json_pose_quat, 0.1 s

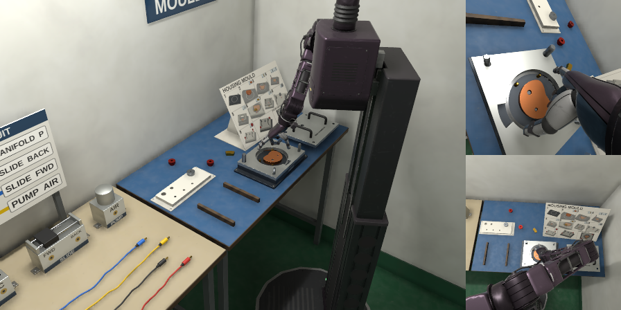R 194 -305 91, -27 1 -96, 96 -2 -27, 61, tips 14 0 105, 22 120 81, 5 28 69, -15 121 83, -15 27 61. Base. Camera 238 1174 1070, 8 -82 -57, -100 -10 0
{"arm": {"position": [0.194, -0.305, 0.091], "rotation": [0.098, -0.708, -0.693, 0.094], "gripper": 0.061, "thumb": [0.014, 0.000, 0.105], "index": [0.022, 0.120, 0.081], "middle": [0.005, 0.028, 0.069], "ring": [-0.015, 0.121, 0.083], "little": [-0.015, 0.027, 0.061]}, "base": [0.000, 0.000, 0.000]}

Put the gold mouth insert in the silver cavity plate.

{"arm": {"thumb": [0.014, -0.002, 0.105], "index": [0.022, 0.113, 0.089], "middle": [0.005, 0.031, 0.078], "ring": [-0.015, 0.119, 0.085], "little": [-0.015, 0.027, 0.060]}}
